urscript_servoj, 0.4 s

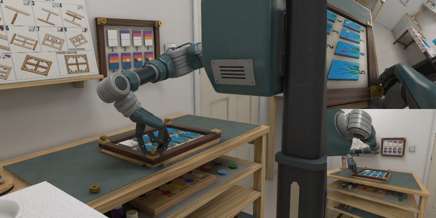R joints 76 -3 -100 93 100 -109 -137, 316 94 65, 0 0 -100, -53 -85 0, 28, tips 15 25 124, 24 68 126, 6 68 125, -10 40 66, -21 39 60. Torso joints 700. Base. Camera -318 698 357, 68 -71 -19, -73 -69 -4
servoj([1.3191, -0.0604, -1.7527, 1.6244, 1.7388, -1.9088, -2.3842])
rq_move(181)
set_thumb([0.015, 0.025, 0.124])
set_index([0.024, 0.068, 0.126])
set_middle([0.006, 0.068, 0.125])
set_ring([-0.010, 0.040, 0.066])
set_little([-0.021, 0.039, 0.060])
set_torso([0.700])
set_base([0.000, 0.000, 0.0000])

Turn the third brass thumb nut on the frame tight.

servoj([1.2974, -0.0725, -1.7435, 1.6398, 1.6781, -1.9610, -2.4626])
rq_move(180)
set_thumb([0.015, 0.026, 0.124])
